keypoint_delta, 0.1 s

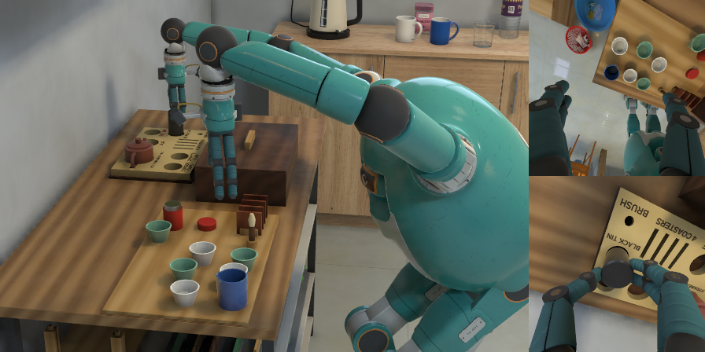R -248 787 2287, -2 100 0, 29 1 -96, 34, tips 0 -26 144, 12 25 147, -12 24 146. L -79 603 1414, 0 100 0, -21 0 98, 126, tips 0 75 145, 12 -74 147, -12 -74 147. Base. Camera 876, 0 39 92, 100 0 0

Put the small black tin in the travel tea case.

R500505500504500485496500515t500535484i500470487m500471488 L500500500 B500500500
